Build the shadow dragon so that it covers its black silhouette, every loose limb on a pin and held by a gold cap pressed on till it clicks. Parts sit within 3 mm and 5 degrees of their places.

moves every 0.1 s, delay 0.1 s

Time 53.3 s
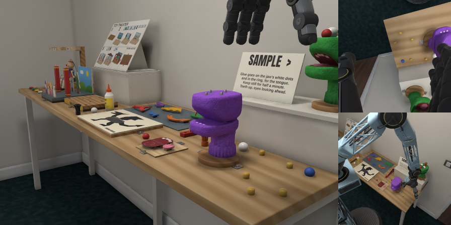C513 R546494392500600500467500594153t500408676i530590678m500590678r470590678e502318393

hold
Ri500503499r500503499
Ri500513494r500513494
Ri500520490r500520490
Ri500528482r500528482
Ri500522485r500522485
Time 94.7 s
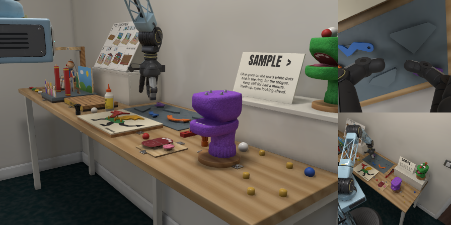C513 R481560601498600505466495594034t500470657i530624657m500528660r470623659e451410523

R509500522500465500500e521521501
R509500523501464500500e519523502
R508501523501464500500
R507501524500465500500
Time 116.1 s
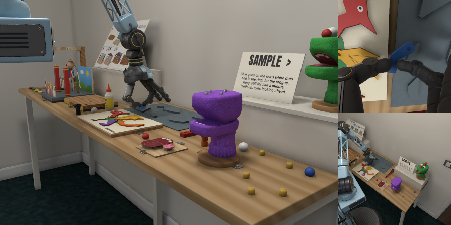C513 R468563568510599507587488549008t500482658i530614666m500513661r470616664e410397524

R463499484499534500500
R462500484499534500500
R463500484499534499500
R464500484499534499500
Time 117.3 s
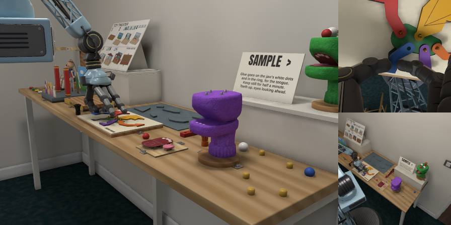C513 R431567552510599492576487436008t500482658i530614666m500513661r470616664e362408520

hold
R500500500
R499501499
R499503499500499500500
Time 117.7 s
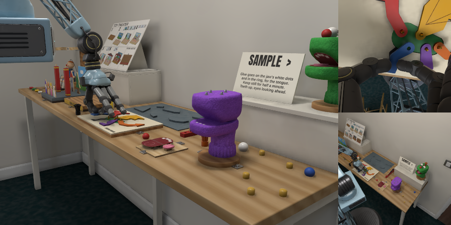C513 R430567552510599492576488436008t500482658i530614666m500513661r470616664e362408520

R499505499
R499507500
R500508500
R500508499
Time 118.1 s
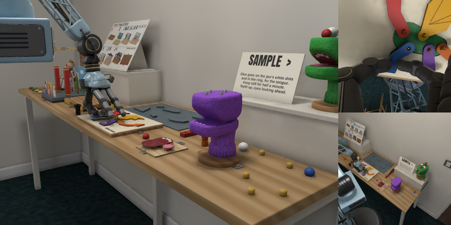C513 R430570552510599492576487436008t500482658i530614666m500513661r470616664e362409520

R500507499
hold
hold
hold
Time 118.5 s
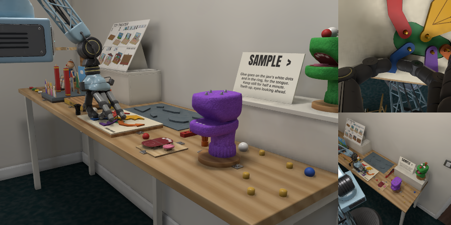C513 R430572552510599492576487436008t500482658i530614666m500513661r470616664e363411521

Rt500501500i500504497
R500499500i500502499m500499499
Rt500499500i500501500m500501500
Ri500499501
Rt500498500m500502500
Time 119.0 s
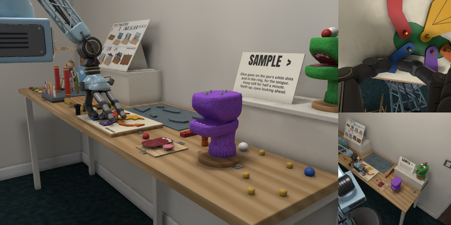C513 R430572552510599492576488436009t500482658i530616664m500514661r470616664e363411521

Rt500496500i500503498m500505500r500503498
Rt500495500i500506495m500506500r500506496
Rt500497500i500507494r500507495
Rr500505496
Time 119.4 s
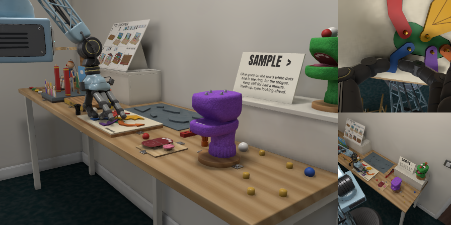C513 R430572552510599492576487436016t500479658i530617664m500518661r470619662e363411521

R501498500
R501492500i500505496m500500499r500501499
R500484499m500501499r500501499
R502474497500501500500t500498500i500505496m500502500r500501499e494483489
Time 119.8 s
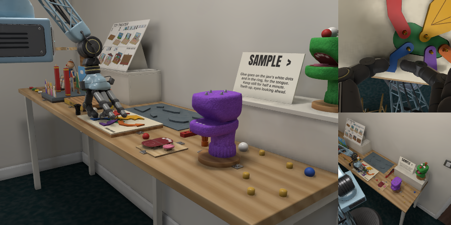C513 R430570552510599492576488436020t500477658i530620661m500520661r470624658e363410521

R506467493500503500500m500502500r500502498e496478486
R518468480500508501500e507475489
R531474465500514501500e518476494
R539479458500517500500i500502498r500503497e525478497
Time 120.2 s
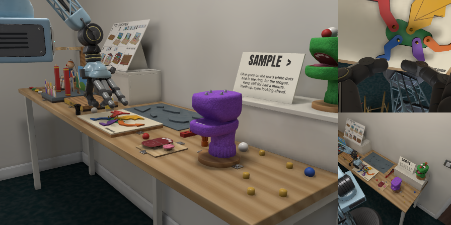C513 R433558548509599492572488432023t500476658i530623659m500522660r470623659e363401516

R539480457500518500500e527481498
R538481457500518501500e527484499
R539481457500517501500i500503497e528485499
R539482457500517500500
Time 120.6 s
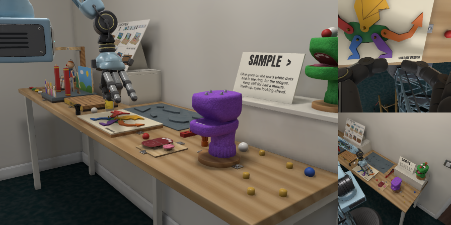C513 R452548527505599491549490414023t500475658i530622659m500522660r470623659e379389514

R539481457500518500500
R539481456500518500500e530489499
R539481456500517500500
R538482457499517500500
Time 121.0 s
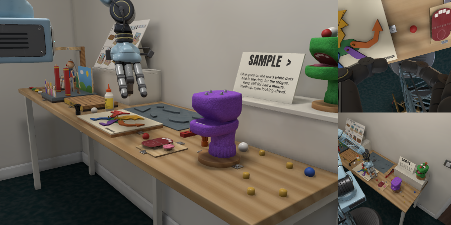C513 R469540508502600492525491404023t500475658i530622659m500522660r470622659e393383513

R539482457499517500500e532494499
R539482457500517500500e532496500
R539482457500518499500
R539482457500518499500
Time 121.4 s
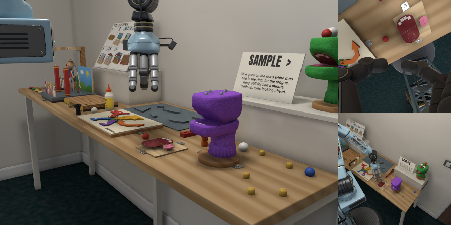C513 R485532489500600492499492400024t500475658i530622659m500522660r470622659e408380512

R539482457500517500500e537499498
R539482457500517500500e538501498
R539482457500517500500e539502497
R539482457500518500500e540503496
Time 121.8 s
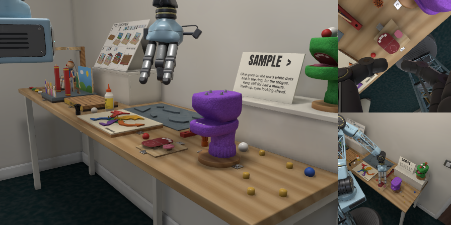C513 R502524471498600493473493404024t500475658i530622659m500522660r470622659e426380510

R539482456500518500500e540504495
R539482457500517499500e541505493
R538482456500517499500e542506492
R539483456500518499500e543507490
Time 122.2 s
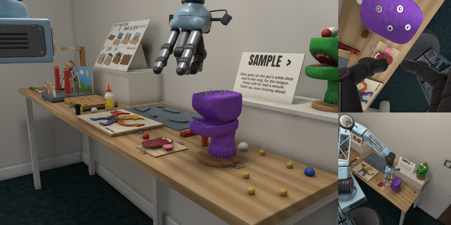C513 R517517454496600494452493413024t500475658i530622659m500522660r470622659e439381508

R540484456500518499500e544509488
R539485457500517500500e545511486
R538488457500517499500e545512484
R535502460500516499500e546517485
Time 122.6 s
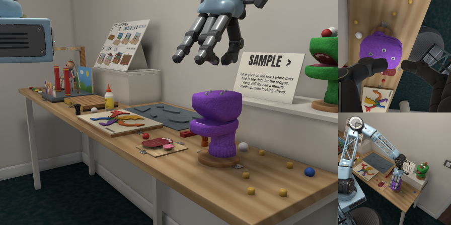C513 R534510435495600496430494429024t500475658i530622659m500522660r470622659e459385503

R530520467500513499500e546523487
R518540481500508499500e539527492
R507553493500503499500e530529498
R500560499e525531501
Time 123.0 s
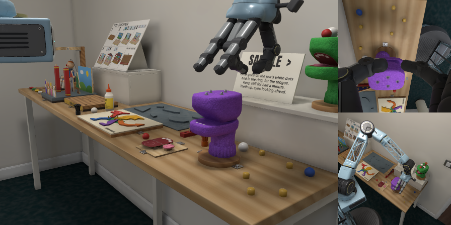C513 R546520421495600498417494444024t500475658i530622659m500522660r470622659e482398497

R499561501e524533502
R499561500e523534502
R499559501e522534500
R498553501e519531499
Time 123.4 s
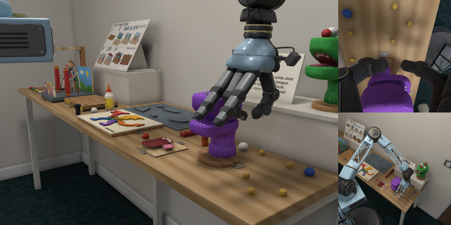C513 R547544421495600497418494444024t500475658i530622659m500522660r470622659e490409497

R499545500e516528499
R499535500e512522499
R499526500e509516498
R500514501e505509499
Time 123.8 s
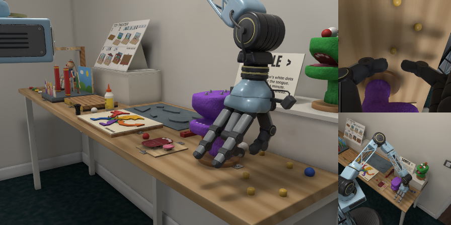C513 R546564421495600497418494444024t500475658i530622659m500522660r470622659e498422496

R500504500
hold
hold
R500504500
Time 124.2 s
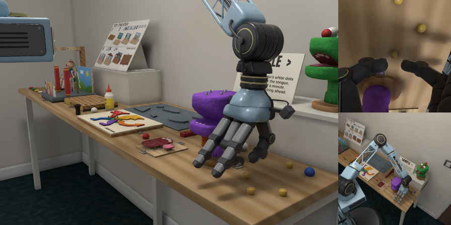C513 R546567421496600497418495444024t500475658i530622659m500522660r470622659e499424496

R500510499
R500513499
R500513499
R500511499
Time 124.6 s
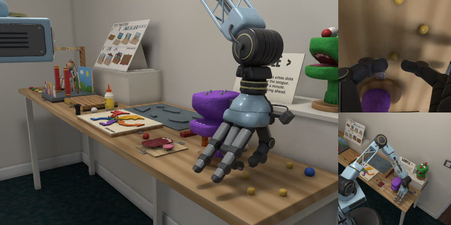C513 R546571421496600497418495444024t500475658i530622659m500522660r470622659e500426495

R500508500t500502500i500502498m500498500r500502498
R500504500t500505500m500495500
Rt500505500m500495500
Rt500505500i500503497m500495500
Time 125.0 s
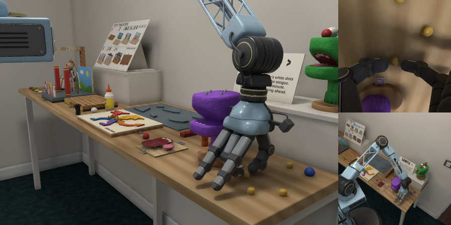C513 R546575421496600497418495444019t500478658i530621660m500519660r470622660e502428495

R500500500t500504500m500495500
Rt500503500m500495500
Rt500504500m500495500
Rt500504500m500495500
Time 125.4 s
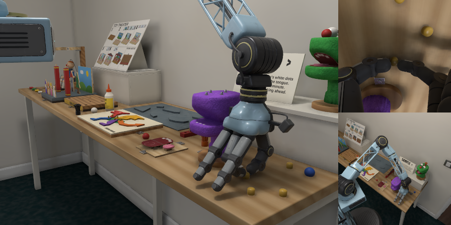C513 R546575421496600497418495444009t500482658i530621660m500514660r470621660e502428495

Rt500500499i500503497m500498499r500502498
Ri500501499m500498498r500500499
Ri500500499r500499500
R500499500i500500499
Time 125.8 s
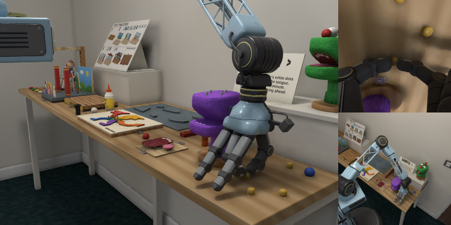C513 R546575421496600497418495444008t500482658i530620662m500513660r470619662e502428495

R500492500e496498503
R500484500
R499473500i500504497r500504496
R500462499e487474503
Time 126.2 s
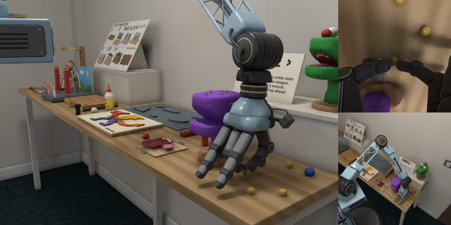C513 R546571421496600497418495443009t500481658i530615665m500513660r470615665e500427496

R500451500e482468504
R499444501e478463503
R499440502500499500500e475462502
R498439503500498501500e472463503
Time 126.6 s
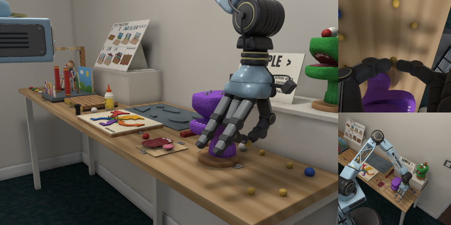C513 R546551421496600497418495444009t500481658i530619662m500513660r470614666e493413497

R496439506500496501500e469463503
R494440509500494501500t500501499e466464503
R489443514500491501500e460463505
R484447520500486501500e454463506
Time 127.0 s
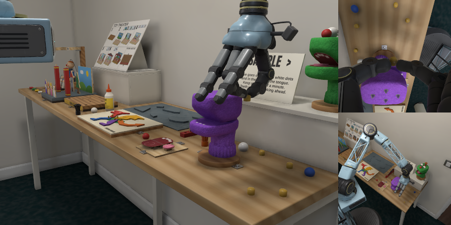C513 R544522424496600497422495438009t500482658i530619662m500513660r470614666e474392498

R477458530500480500500
R472470537500475500500
R467484543499472501500t500501500m500498499
R464495547499470501500e445478504
